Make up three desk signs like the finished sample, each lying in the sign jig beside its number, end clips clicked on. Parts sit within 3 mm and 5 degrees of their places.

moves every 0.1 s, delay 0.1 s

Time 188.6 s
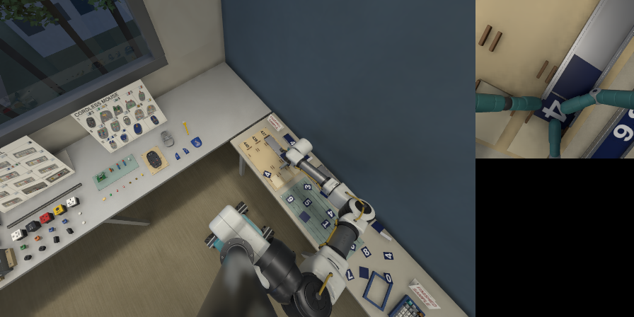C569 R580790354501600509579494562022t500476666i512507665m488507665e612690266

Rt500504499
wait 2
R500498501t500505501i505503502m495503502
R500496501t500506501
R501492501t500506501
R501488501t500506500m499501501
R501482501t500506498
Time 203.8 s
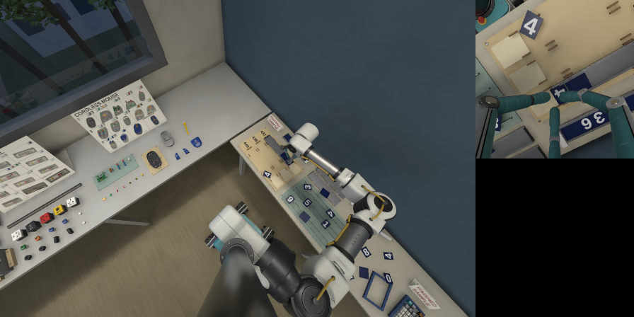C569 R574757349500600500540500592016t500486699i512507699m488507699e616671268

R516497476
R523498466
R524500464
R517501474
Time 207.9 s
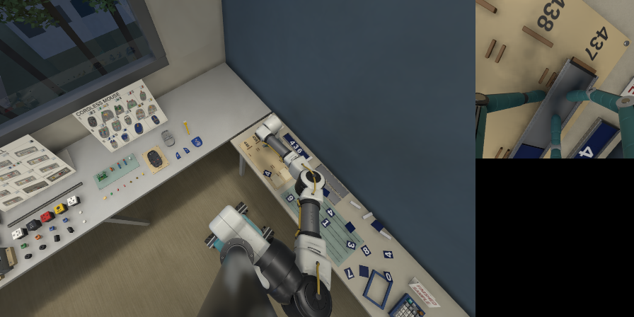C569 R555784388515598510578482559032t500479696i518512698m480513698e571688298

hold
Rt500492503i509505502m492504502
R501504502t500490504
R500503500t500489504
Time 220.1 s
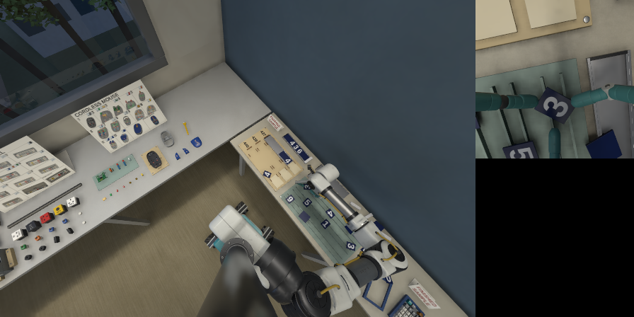C569 R604788314501600501600499491045t500471667i525515667m475514667e629691229

R499509500
R499505501
hold
hold
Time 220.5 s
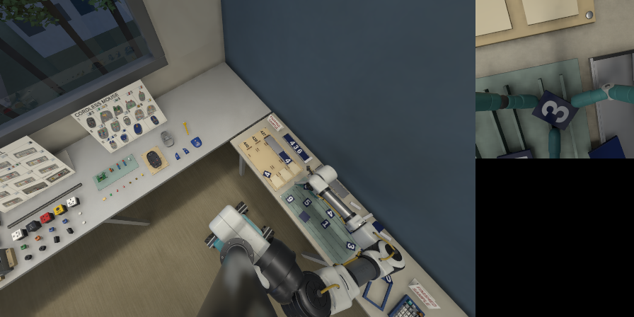C569 R604791314501600501600499491045t500471667i525515667m475514666e628693229

Rm500501501
Rt500504500i496498500m504498501
Rm508496501
Rt500504500i496498500m503498501
Rt500501500i499500500m500500501
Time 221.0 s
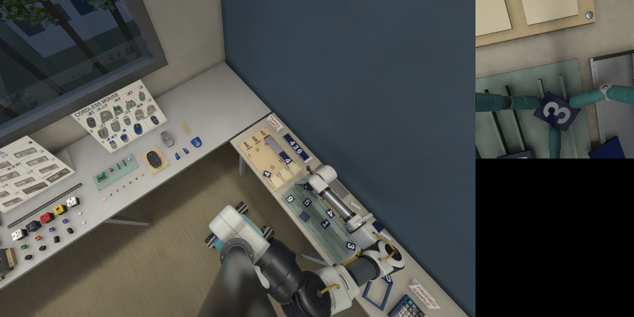C569 R604791314501600501600499491039t500474667i523513668m478513667e628693229

Rt500502499i495498498m502499499
Rt500503498i494497497m504497498
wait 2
Rm504498499
R499498499i495498498
R499496499t500501500
R499492499
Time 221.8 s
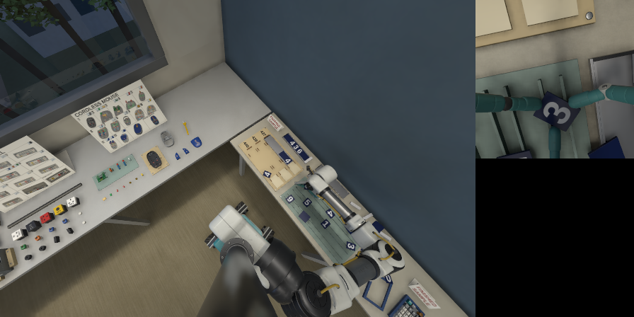C569 R604792314501600501600499492037t500476666i523512667m478513666e628693229

R499487500t500502499
R498482500t500501500e505490499
R499482500
R499487500
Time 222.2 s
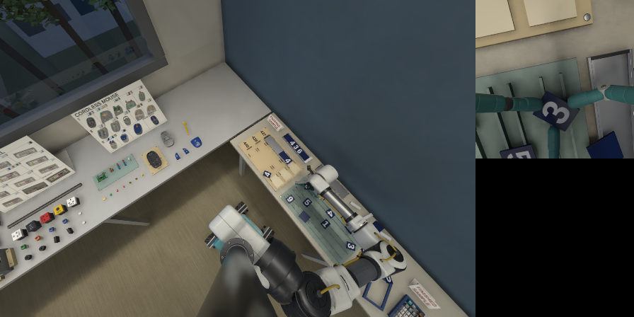C569 R604788314501600502600499491036t500477666i522511667m477512667e629691228

hold
hold
hold
hold
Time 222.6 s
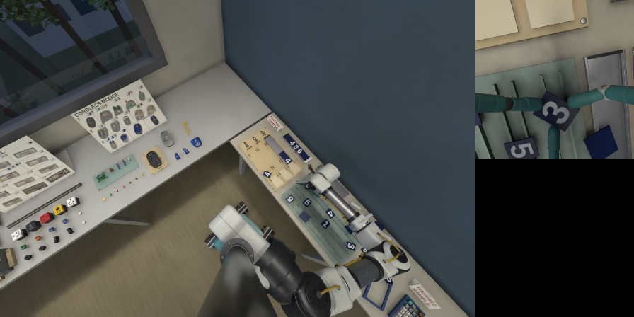C569 R604785314501600502600499491036t500477666i522511667m477512667e630690228

R496498505500489499500
R493498510500478499500
R490498515500464499500
R489498517500456498500e499490519
R490498516500451498500e499488519
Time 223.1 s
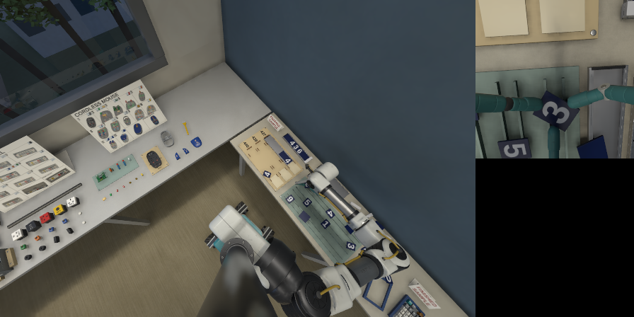C569 R603785316502600502599498510036t500477666i522511667m477512667e629689231

R490498516500449498500t500501499e499487519
R491499514500448498500e499488517
R491499514500448498500e499488516
R492500513500448498500e499488515
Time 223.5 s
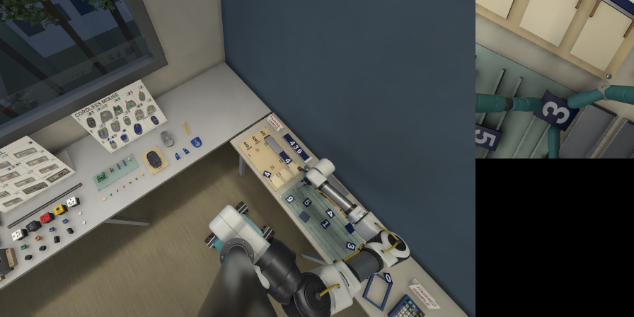C569 R600785322502600503579496561036t500477666i522511667m477512667e629686238

R492499513500448498500e499488515
R492500513500448497500e499489513
R492500512500448497500t500501500e498489514
R492500512500448497500e498488514
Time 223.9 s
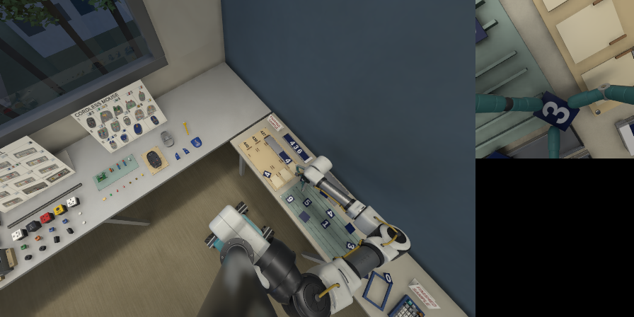C569 R598785326503600504532495595036t500477665i522511667m477512667e628682243

R493499512500448497500e498488513
R492500512500448497500e497488515
R493500512500448497500e497488514
R492501511500448496500e496489515
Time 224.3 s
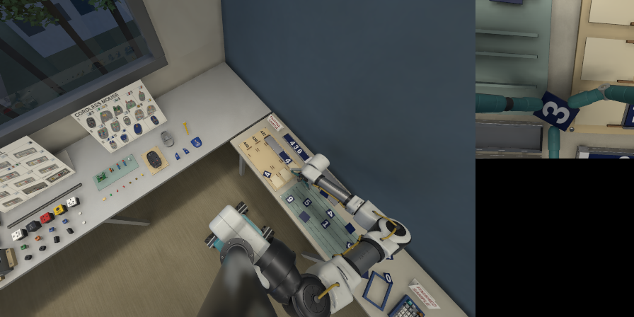C569 R596786330503600506475495597036t500477666i522511667m477512667e627678248

R492500512500447496500e496489514
R492501512500447496500e495490515
R492501513500448496500e494489516
R492501513500448495500
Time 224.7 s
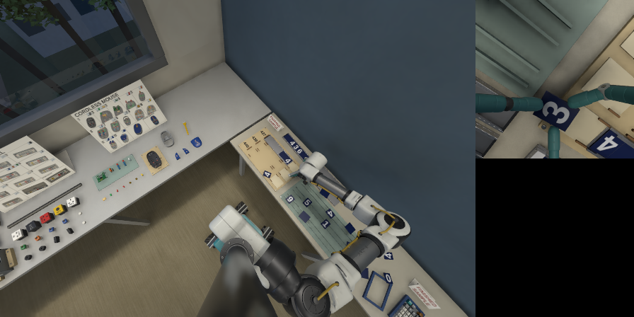C569 R593786334503600508421497561036t500477666i522511667m477512667e625673254

R492501513500448495500
R491501514499448495500
R491502514499448495500
R490502516499448495500e489491520
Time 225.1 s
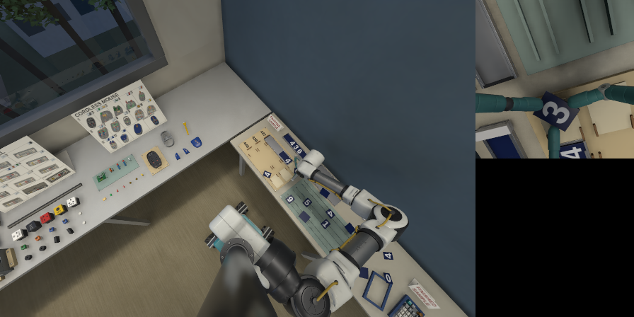C569 R591787338503600509401502515036t500477666i522511667m477512667e624671258

R490503517500449495500e488492521
R491503517500456496500
R491503514500465496500
R494502509500478497500
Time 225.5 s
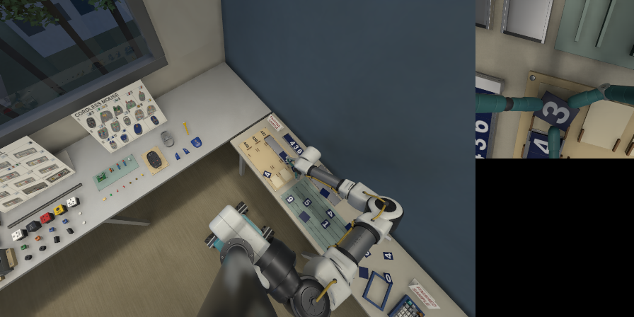C569 R589788343503599510409506460036t500477666i522511667m477512667e620669265

hold
hold
hold
hold
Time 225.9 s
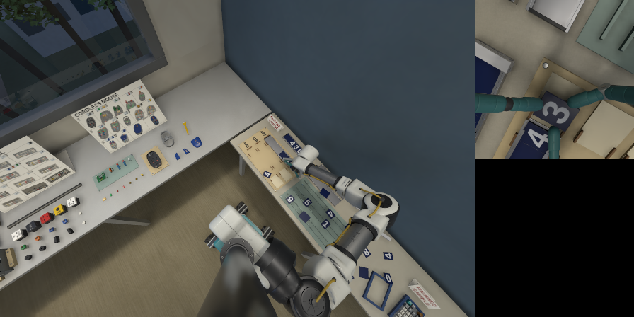C569 R588789345503599510418509443036t500477666i522511667m477512667e618668267

R499501500496500504500
R498504500494500508500
R498505500494500508500
R498504500496500505500
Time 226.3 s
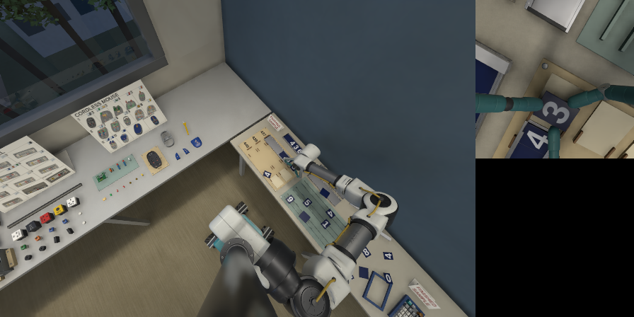C569 R587790345499600506418502443036t500477666i522511667m477512667e618669268

R499502500
R500501501
R500501501503500496500
R500501500505500492500i497499499m504499499
